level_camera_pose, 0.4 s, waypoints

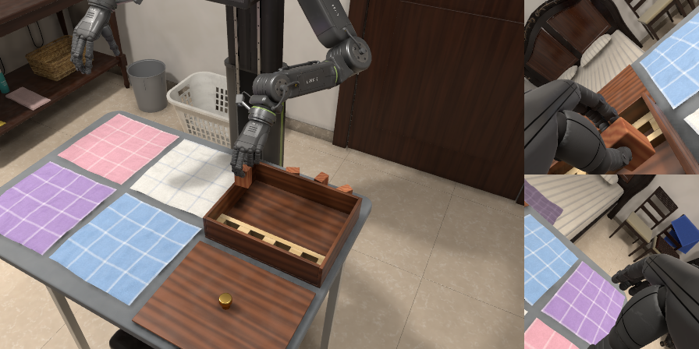R -376 515 989, 0 100 0, -49 0 -87, 81, tips 13 -10 103, 18 89 104, 3 90 105, -11 90 102, -24 88 86. L -46 709 823, -9 98 -20, 42 22 88, 20, tips 13 -23 104, 20 -56 105, 5 -55 105, -9 -35 47, -18 -35 43. Base. Camera 848, 0 66 75, 100 0 0
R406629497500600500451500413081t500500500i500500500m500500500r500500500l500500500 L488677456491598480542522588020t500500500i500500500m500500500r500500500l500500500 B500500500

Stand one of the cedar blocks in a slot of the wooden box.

L483682440490598481547521585005t501487497i499506498m500507497l501501501
